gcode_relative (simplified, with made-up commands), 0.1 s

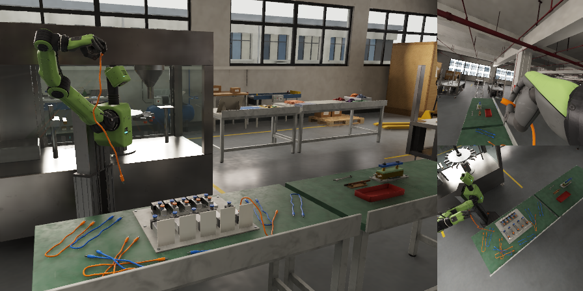R 298 -488 1636, 48 59 -65, 77 5 63, 0, tips 18 36 107, 19 55 109, 7 45 61, -10 44 55. Base. Camera 1109 -1832 1629, -22 94 -24, 97 23 1

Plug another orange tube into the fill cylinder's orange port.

G4 P0
